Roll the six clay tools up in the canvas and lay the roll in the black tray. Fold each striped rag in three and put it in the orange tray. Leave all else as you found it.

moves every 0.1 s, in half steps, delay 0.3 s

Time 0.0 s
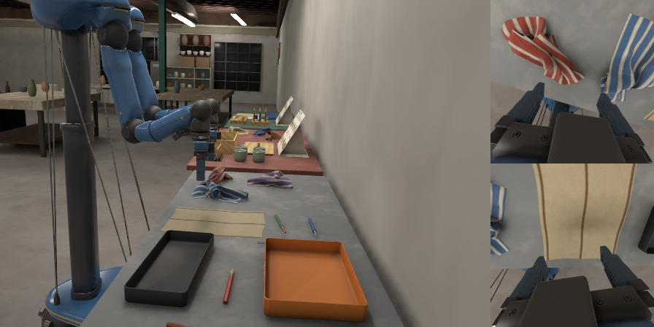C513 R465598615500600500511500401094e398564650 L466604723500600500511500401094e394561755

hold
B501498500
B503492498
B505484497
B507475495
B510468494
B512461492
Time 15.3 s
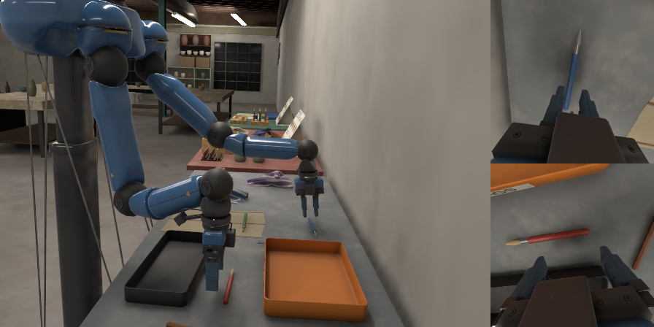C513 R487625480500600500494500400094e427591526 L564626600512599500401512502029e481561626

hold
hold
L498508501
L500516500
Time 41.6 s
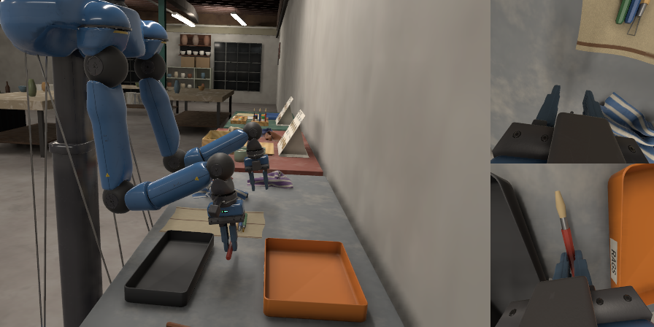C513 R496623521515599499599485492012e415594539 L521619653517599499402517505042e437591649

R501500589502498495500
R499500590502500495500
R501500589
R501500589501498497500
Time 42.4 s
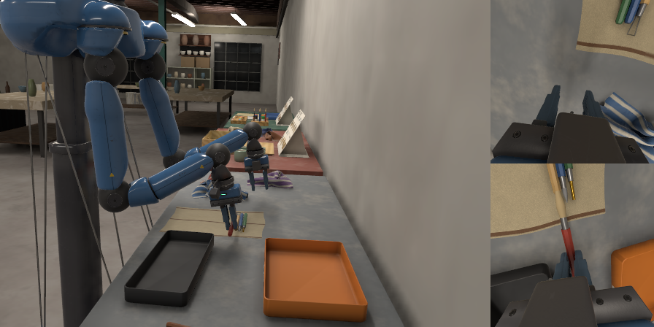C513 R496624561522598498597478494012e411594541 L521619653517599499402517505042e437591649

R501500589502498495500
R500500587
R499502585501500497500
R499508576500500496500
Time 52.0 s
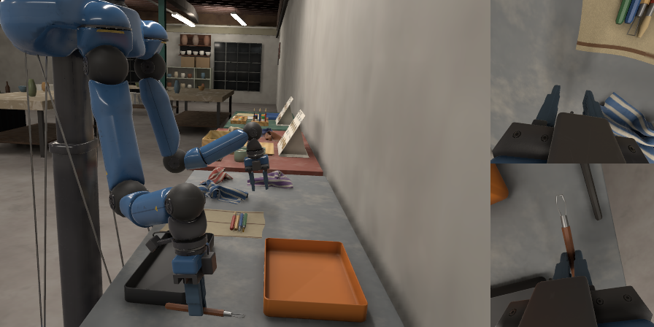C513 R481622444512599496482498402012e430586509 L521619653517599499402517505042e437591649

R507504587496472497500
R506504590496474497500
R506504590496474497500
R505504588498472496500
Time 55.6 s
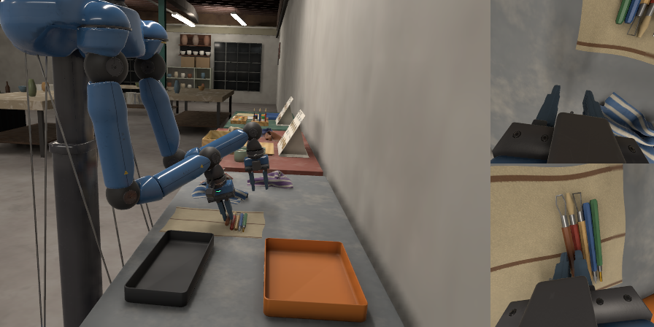C513 R492632602530595508595471495012e415594546 L521619653517599499402517505042e437591649

hold
hold
hold
hold
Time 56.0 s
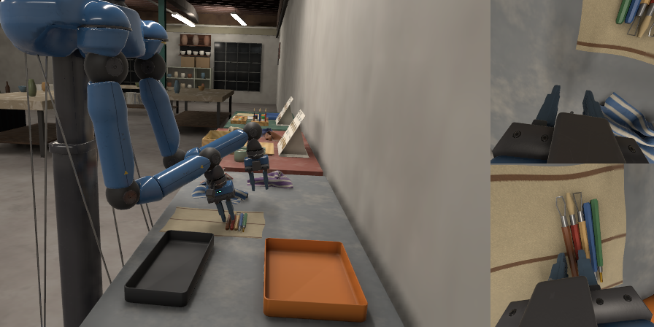C513 R492632602530595508595470495022e415594546 L521619653517599499402517505042e437591649

R500500500
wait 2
R500480500
R501460497
R500442484503504501500
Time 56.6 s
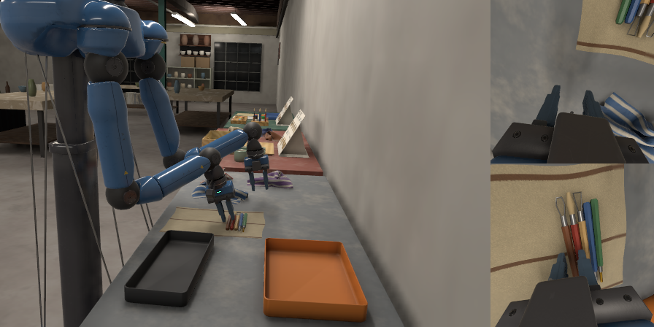C513 R492632602530595508595471495022e415594546 L521619653517599499402517505042e437591649

R502436467503510501500
R506456437504518503500
R508482411504524503500
R507496400504526503500
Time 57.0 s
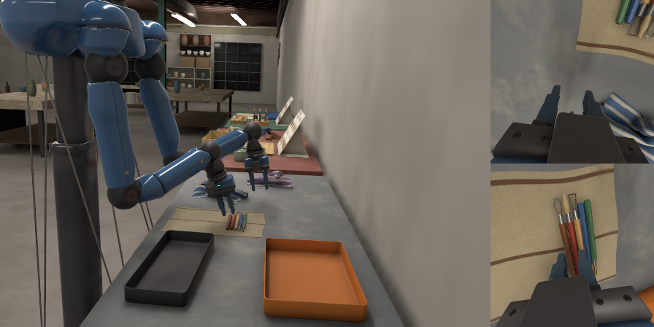C513 R492625600530595509595471493022e415594547 L521619653517599499402517505042e437591649

R507500400505528504500
R509500401505528504500
R508500402502528504503
R508500402502528504500
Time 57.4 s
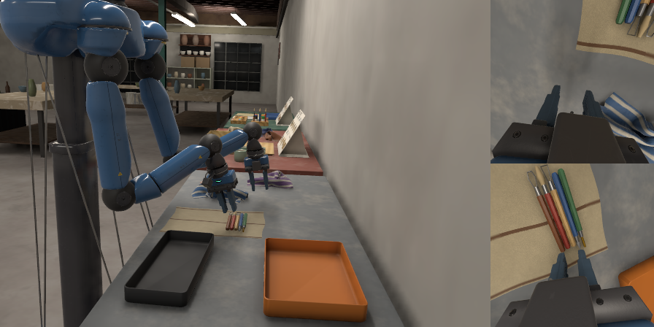C513 R493619583529595507593473477022e412594543 L521619653517599499402517505042e437591649

R508502402504528503500
R508502399504528503500
R508500399504526503500
R508500399504526503500
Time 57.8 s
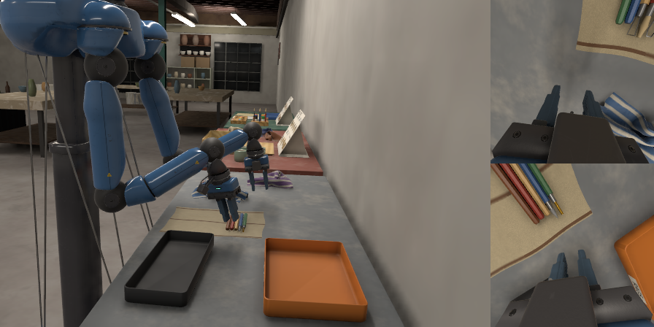C513 R495619561527596504587477456022e408594541 L521619653517599499402517505042e437591649

R509500401502528504500
R508500402503528505500
R509500401505528504500
R508500399504528503500
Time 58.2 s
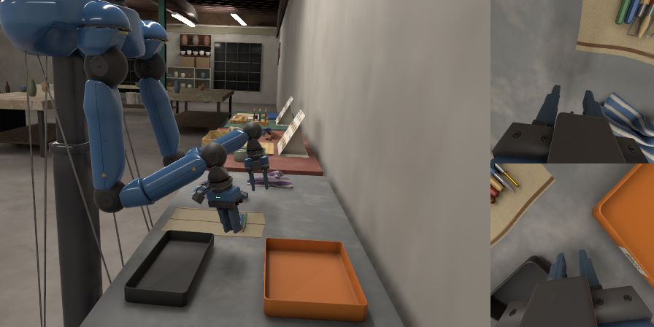C513 R497619538526596503577481439025e408594540 L521619653517599499402517505042e437591649

R508500399502528504500
R508500402502526504500
R508500402504526503503
R509500401505528504500
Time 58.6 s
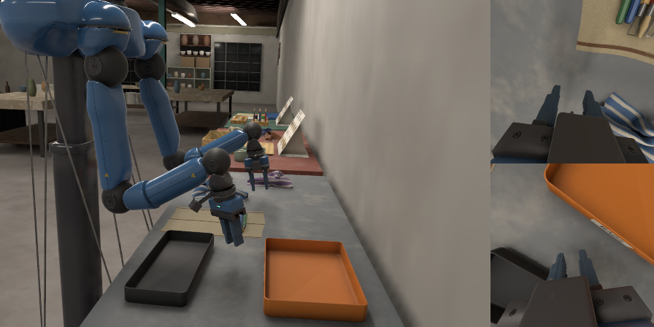C513 R499619516524597501562486423025e415594538 L521619653517599499402517505042e437591649

R508500399505528504500
R507498400504528503500
R508498402502528504500
R508500402502526504500
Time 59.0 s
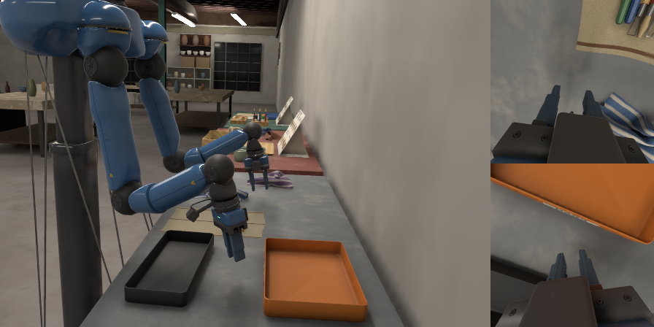C513 R500619494521598500545491411025e424592531 L521619653517599499402517505042e437591649

R508504402504524503500
R509508404502522504500
R510510403502520504503
R510512403502518504500
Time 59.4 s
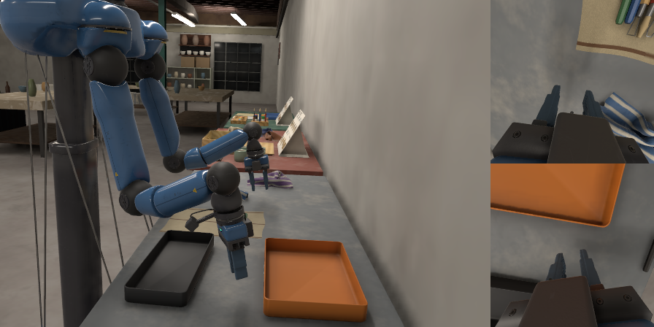C513 R502619472518598499526495404028e433588520 L521619653517599499402517505042e437591649

R511514405502518504500
R511514407502516504500
R510512415501514502500
R508510427499514503500
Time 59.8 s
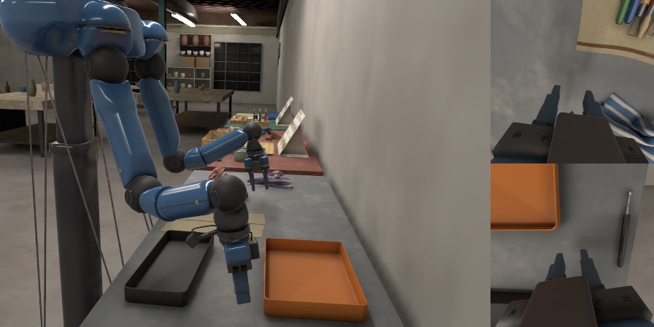C513 R504621450515599500511498401031e441581506 L521619653517599499402517505042e437591649

R506508440499512503500
R505506456500508500500
R504504470500504500500
R502502483
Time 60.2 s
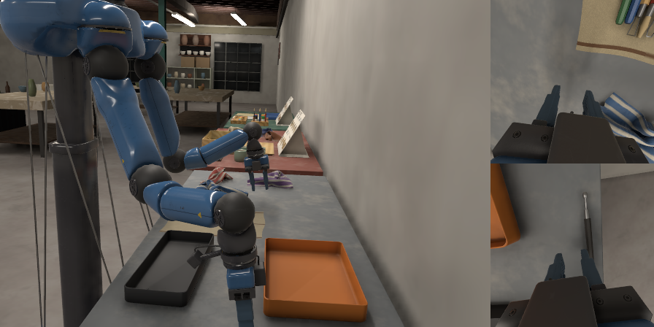C513 R506625431513599500499500400031e447570493 L521619653517599499402517505042e437591649

hold
hold
R501498502500502500500
hold
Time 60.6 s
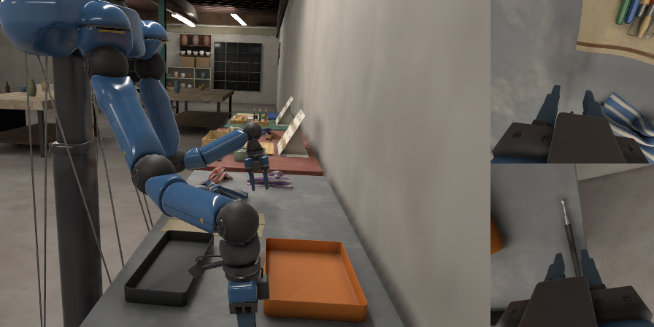C513 R507626424512599500495500400031e450563487 L521619653517599499402517505042e437591649

hold
R500508500
R500518500
R500526500
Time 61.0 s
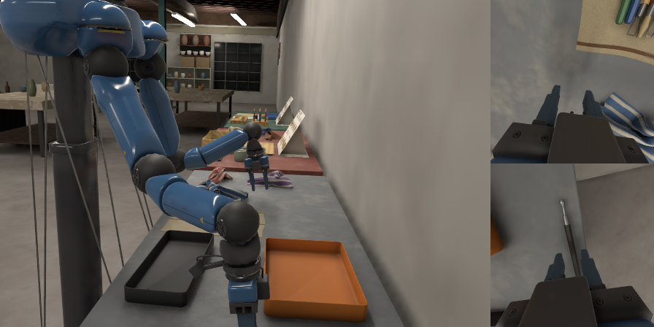C513 R507626424512599499494500400031e450563487 L521619653517599499402517505042e437591649

R500530500
R499528498
R499524498
R500518500
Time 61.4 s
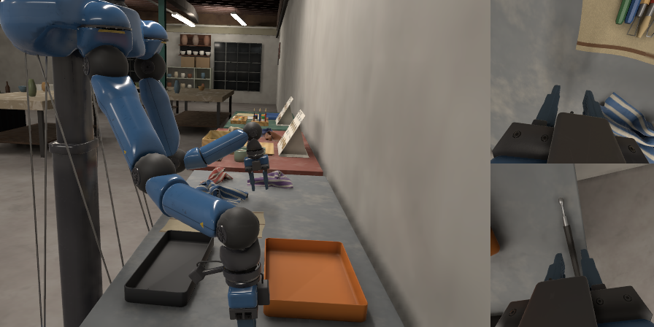C513 R507629424512599500494500400031e451563486 L521619653517599499402517505042e437591649

R502512499
hold
hold
R498500501
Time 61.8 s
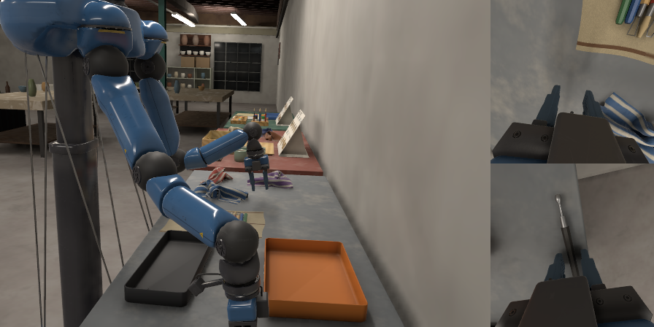C513 R507635424512599500494500400031e451562486 L521619653517599499402517505042e437591649

R498500501500500500496
hold
hold
hold
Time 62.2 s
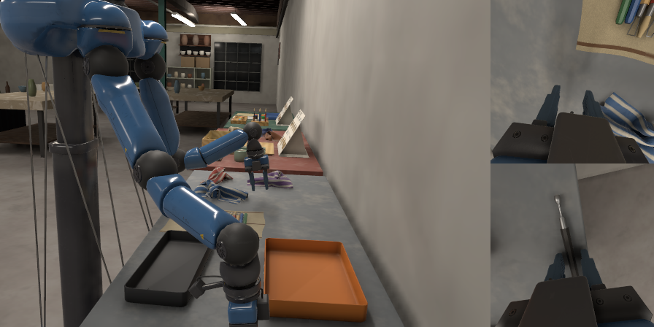C513 R507636424512599499494500400031e451561485 L521619653517599499402517505042e437591649

R500500500500500500496
hold
R500498500500500500496
hold
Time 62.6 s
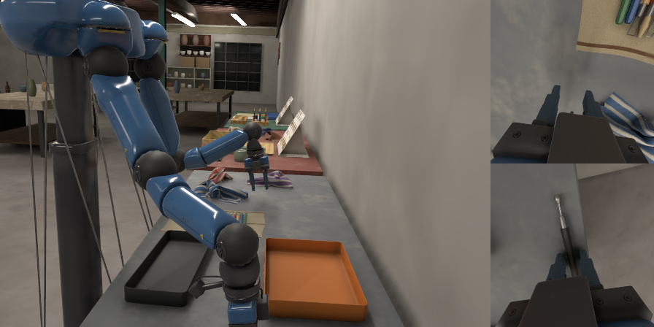C513 R507636424512599499494500400027e451561485 L521619653517599499402517505042e437591649

R500500500500500500496
hold
R500498500500500500496
hold
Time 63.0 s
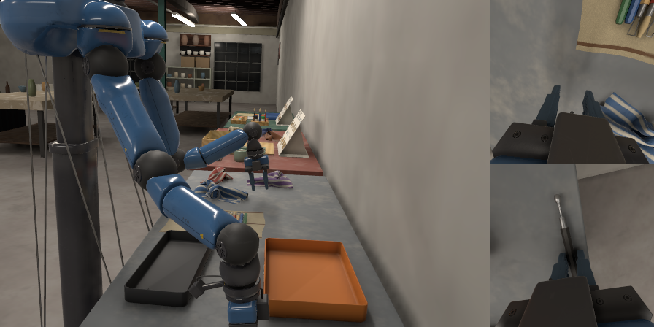C513 R507636424512599499494500400019e451561485 L521619653517599499402517505042e437591649

R500500500500500500497
hold
R498498501500500500497
hold
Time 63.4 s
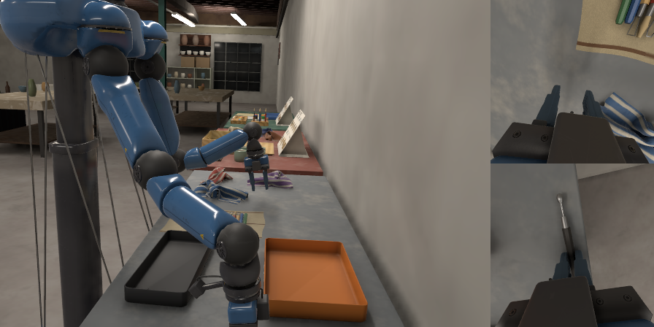C513 R507636424512599500494500400012e452561485 L521619653517599499402517505042e437591649

R500500500
hold
hold
R500480500499496498500
R500460500499492498500
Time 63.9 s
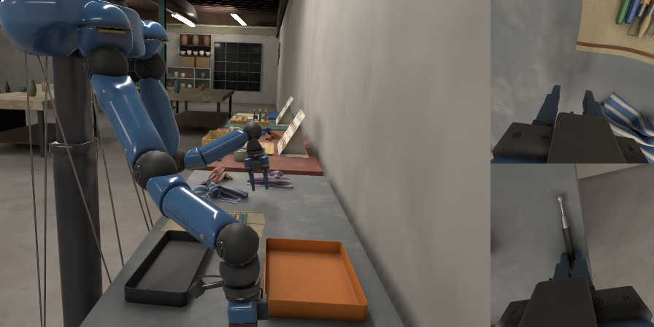C513 R507636424512599500494500400012e452561485 L521619653517599499402517505042e437591649

R499440503499488498500
R500426512497484499500
R498436538497478499500
R497454565499476498500
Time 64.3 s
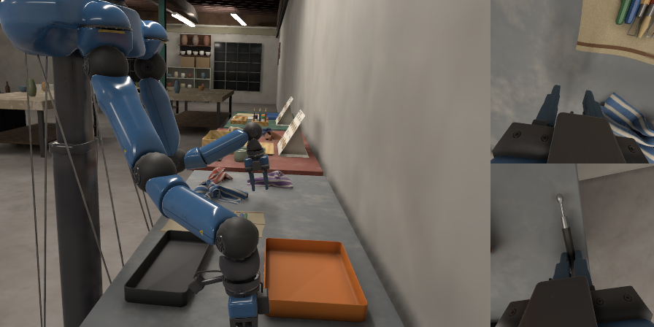C513 R507632424513599499497500400012e451562486 L521619653517599499402517505042e437591649

R495478583499476498500
R494496592496476497500
R493504595497478499500
R496504596499478498500
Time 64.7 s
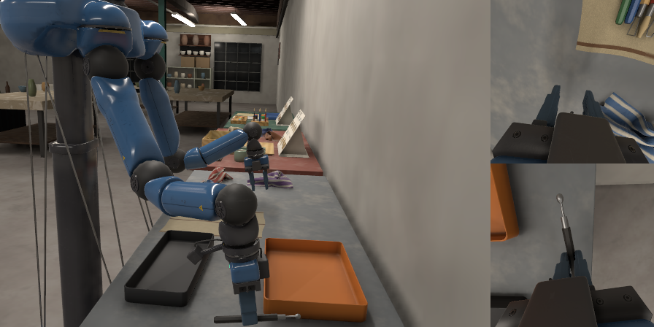C513 R507618431514599500512498401012e448570493 L521619653517599499402517505042e437591649

R496504596499478498500
R495506594499478498500
R494504592499478498500
R495504594499478498500
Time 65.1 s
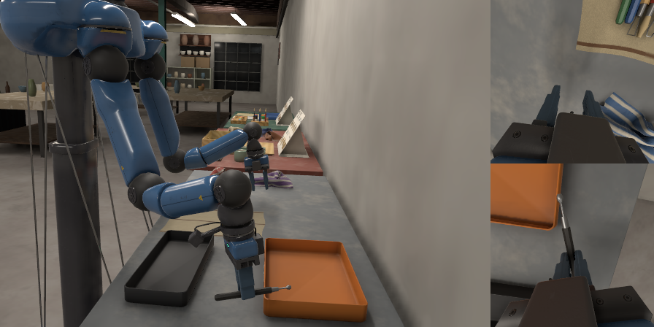C513 R506618452516599500529495404012e442581507 L521619653517599499402517505042e437591649

R495504594499478498500
R494502592499478498500
R494502592499478498500
R497504593499478498500
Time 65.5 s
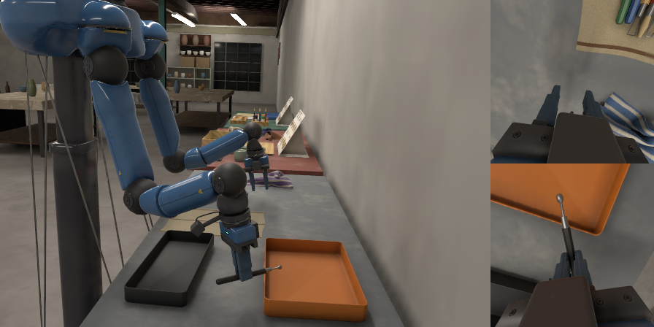C513 R505618473517598501545493411012e435587519 L521619653517599499402517505042e437591649

R497504593498478496500
R494502592498478496500
R494502592499478498500
R495502594499480498500
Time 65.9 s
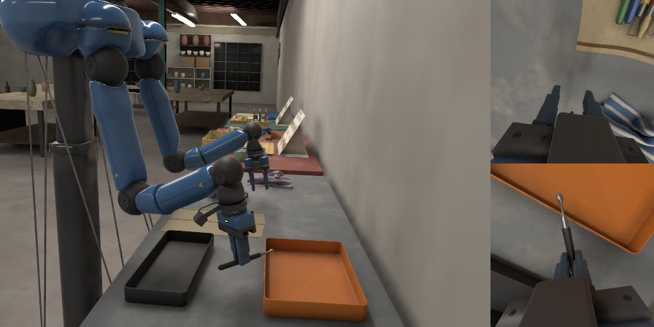C513 R503619494518598502559491420012e428591529 L521619653517599499402517505042e437591649

R495502594499480498500
R494504592499478498500
R494504592499478498500
R495502594499478498500
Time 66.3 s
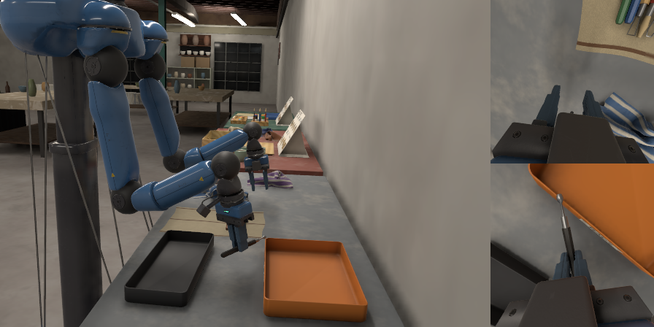C513 R502620515520598503571488431012e421593536 L521619653517599499402517505042e437591649

R497502593498478496500
R496502591498478496500
R494502592499478498500
R495502594499478498500
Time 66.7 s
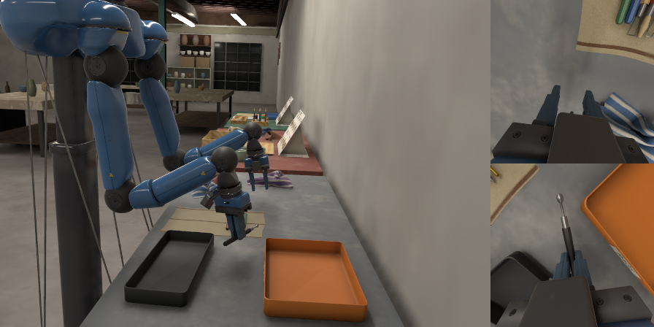C513 R501621536520598505582486444012e416594540 L521619653517599499402517505042e437591649

R495504594499478498500
R497504593499478498500
R497502593499478498500
R495502594499478498500
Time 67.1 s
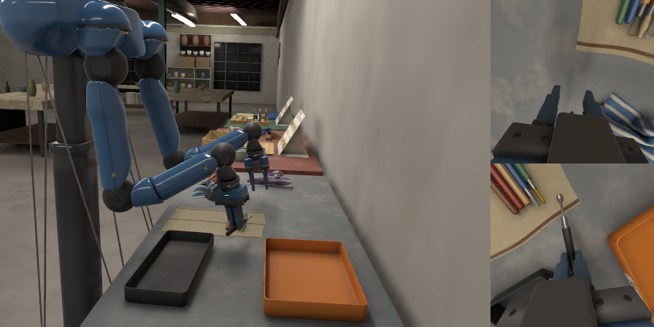C513 R500621557521598506590483459012e414594541 L521619653517599499402517505042e437591649

R495502594499478498500
R496502591499478498500
R496504589499480498500
R495510583499482498500
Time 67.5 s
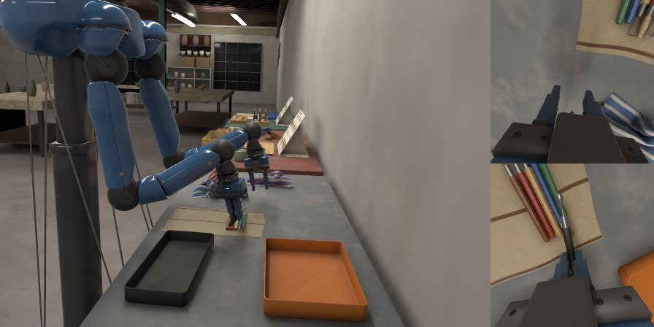C513 R499622578521597508595481475012e417594544 L521619653517599499402517505042e437591649

R496524559499486498500
R498536533502492499500
R498536513502496499500
R499528503
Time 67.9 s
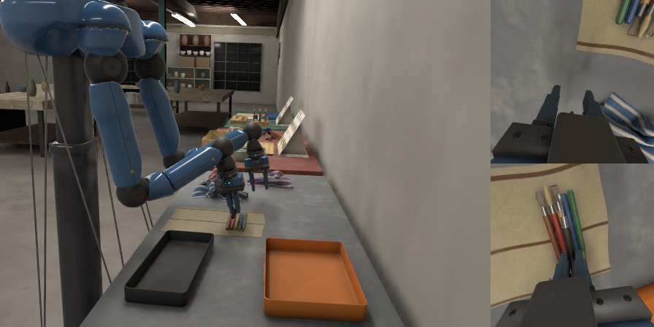C513 R497624597521597510597480490012e422593550 L521619653517599499402517505042e437591649

R500516500
R500504500500500500510
hold
hold
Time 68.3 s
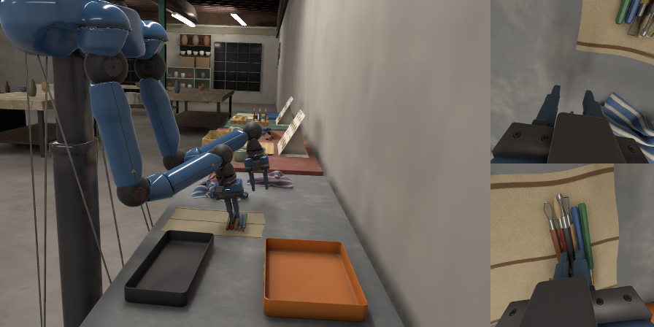C513 R497631602522597511598479494012e421593550 L521619653517599499402517505042e437591649

hold
hold
hold
hold
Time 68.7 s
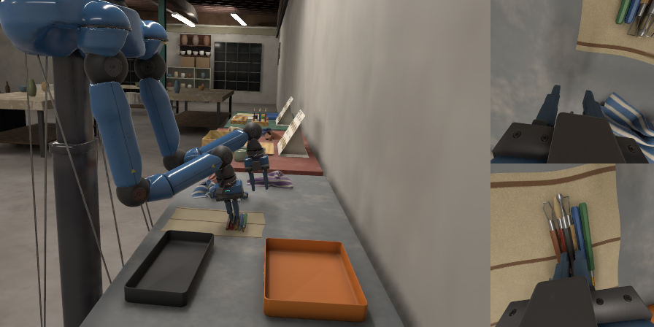C513 R497631602522597511598479494017e421593550 L521619653517599499402517505042e437591649

hold
hold
R499496498 L500496500
R499484498e500486500 L500484500e500486500
R500470500e500468500 L500468500e500468500
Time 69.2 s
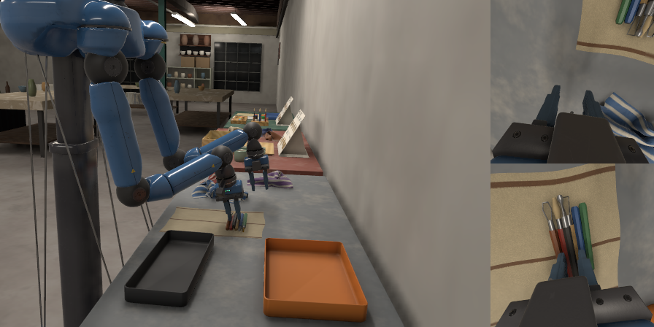C513 R497631602522597511598479494022e421593550 L521619653517599499402517505042e437591649

R500456500e501458502 L500456500e500458500
R500448500e503458501 L498448501e503458501
R500452500e503460501 L500452500e502460499
R500458500e500460500 L500458500e500460500
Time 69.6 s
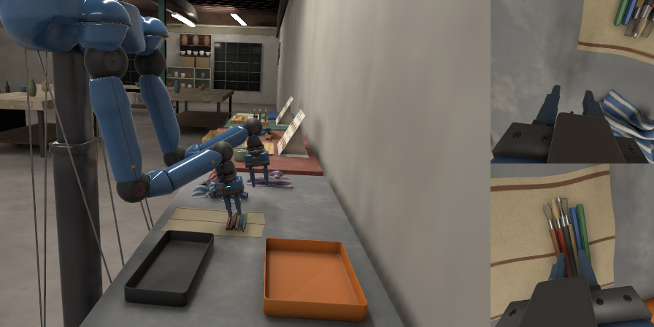C513 R497626602522597511598479494022e421590550 L521614653517599499402517505042e437588649

R500460500e500460500 L499460498e500460500
R500460500e500460500 L500460500e500460500
R498462501e500460500 L500462500e500460500
R498462501e499460498 L500464500e497460499
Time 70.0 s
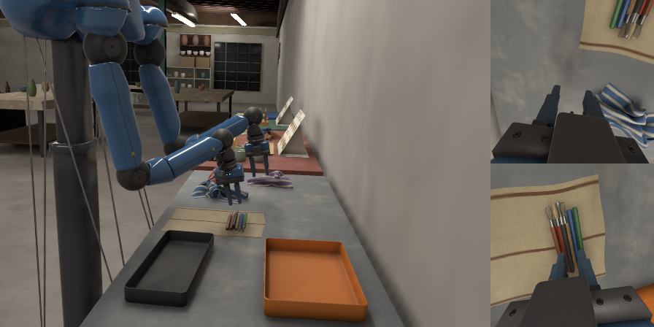C513 R497616602522597511598479494022e422580550 L521603653517599499402517505042e438579649

R500470500e499460498 L498470501e495460498
R500484500e499472498 L498484501e495474498
L500496500
hold
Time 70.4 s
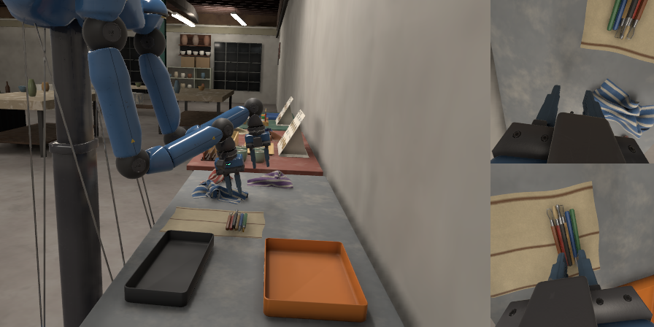C513 R497607602522597511598479494022e421571550 L521595653517599499402517505042e438570649

hold
hold
R506506494499500503500 L498508488501500502500
R511514487498500505504 L495522475502500504500
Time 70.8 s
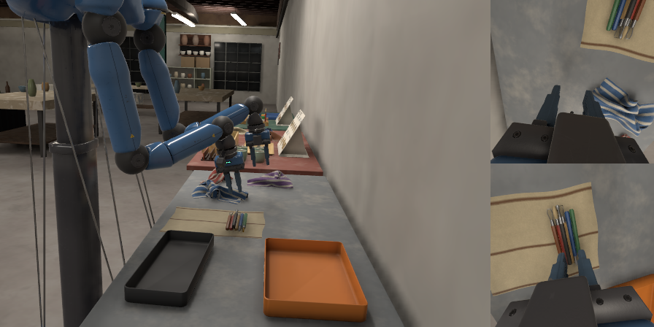C513 R497607602522597511598479494022e421568550 L521594653517599499402517505042e437566649

R519520480497500506500 L496536463500500504500
R525528475496500509507 L496546452499500507500
R530532472496502509500 L495552446500502509500
R530532472494502510510 L494552444500500509497
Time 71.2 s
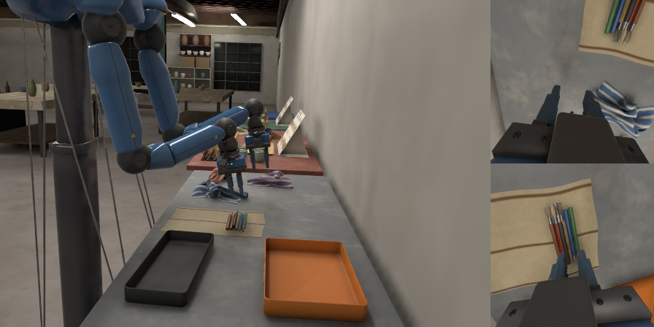C513 R499609600519598510598481494022e422568550 L520597649515599500401515505042e437567649

R530532472494500510500 L493552442499500507500
R530532472494500510503 L494554444499500507500
R528532473494500510500 L494554444500500509500
R527532471494500510503 L494554444500500509500
